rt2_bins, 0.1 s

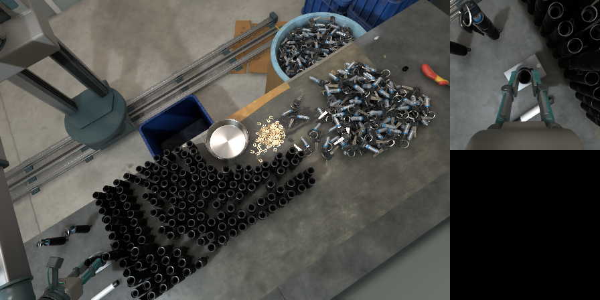R 1007 36 815, -40 22 -89, 48 88 -1, 24. Base. Camera 1169 521 1541, -32 7 -94, 52 85 -12

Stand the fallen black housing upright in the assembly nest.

0 128 128 128 128 128 128 255 128 128 128
